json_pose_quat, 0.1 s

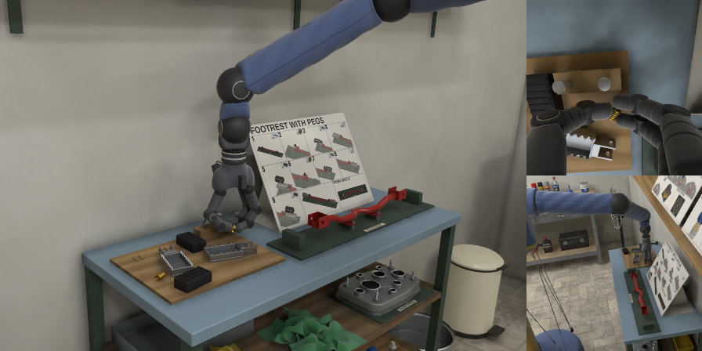R 877 -201 863, 1 0 -100, -44 -90 0, 1, tips 0 -14 158, 15 6 158, -15 13 161. Camera 231 864 1370, 45 -85 -28, -88 -48 3
{"arm": {"position": [0.877, -0.201, 0.863], "rotation": [0.000, 0.974, -0.228, 0.004], "gripper": 0.001, "thumb": [0.000, -0.014, 0.158], "index": [0.015, 0.006, 0.158], "middle": [-0.015, 0.013, 0.161]}}

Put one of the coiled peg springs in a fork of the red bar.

{"arm": {"position": [0.869, -0.208, 0.901], "rotation": [-0.006, 0.976, -0.212, 0.056], "gripper": 0.000, "thumb": [0.000, -0.011, 0.155], "index": [0.015, 0.005, 0.158], "middle": [-0.015, 0.005, 0.158]}}
